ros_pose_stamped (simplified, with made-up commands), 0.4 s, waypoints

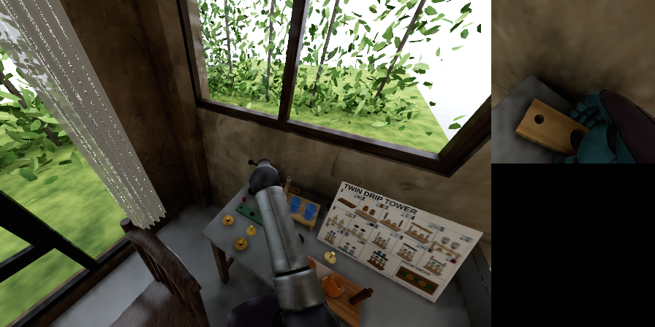R 777 -116 776, 0 0 -100, 75 -67 0, 56, tips 15 12 125, 21 83 126, 4 82 125, -12 83 122, -27 83 110. Base. Camera 29 141 1529, 78 -11 -62, -14 -99 0
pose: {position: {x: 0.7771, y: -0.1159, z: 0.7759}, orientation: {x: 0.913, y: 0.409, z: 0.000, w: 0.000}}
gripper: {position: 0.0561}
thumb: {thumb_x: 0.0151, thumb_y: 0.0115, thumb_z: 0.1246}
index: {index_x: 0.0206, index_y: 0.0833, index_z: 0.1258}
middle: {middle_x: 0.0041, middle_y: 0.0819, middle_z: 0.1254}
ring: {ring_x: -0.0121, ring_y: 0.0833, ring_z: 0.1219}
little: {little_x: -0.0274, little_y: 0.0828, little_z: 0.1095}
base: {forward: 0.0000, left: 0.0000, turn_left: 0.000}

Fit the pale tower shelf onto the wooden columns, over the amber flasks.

pose: {position: {x: 0.7770, y: -0.1159, z: 0.7760}, orientation: {x: 0.913, y: 0.409, z: 0.000, w: 0.000}}
gripper: {position: 0.0344}
thumb: {thumb_x: 0.0158, thumb_y: 0.0249, thumb_z: 0.1228}
index: {index_x: 0.0206, index_y: 0.0735, index_z: 0.1248}
middle: {middle_x: 0.0041, middle_y: 0.0763, middle_z: 0.1250}
ring: {ring_x: -0.0123, ring_y: 0.0773, ring_z: 0.1212}
little: {little_x: -0.0274, little_y: 0.0762, little_z: 0.1092}
base: {forward: -0.0001, left: 0.0001, turn_left: 0.000}
